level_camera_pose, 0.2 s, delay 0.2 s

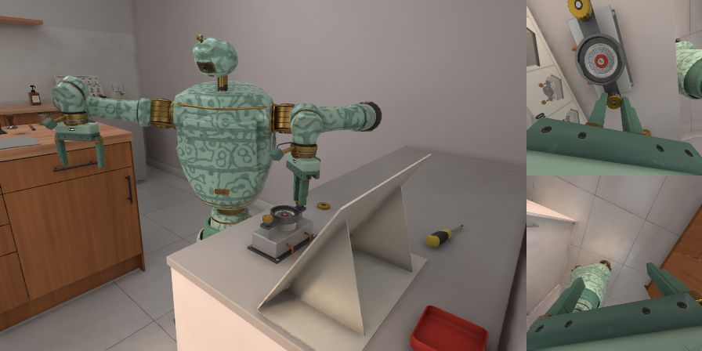R -550 294 950, 0 100 0, -99 0 10, 110. L 108 338 805, -1 100 -1, -31 0 95, 24. Base. Camera 447, 1 32 95, 100 -2 0
R362574487500600500401500510110 L527585451499600499469500595024 B500500500

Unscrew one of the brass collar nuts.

R363573487 L528584451500600500404500527000
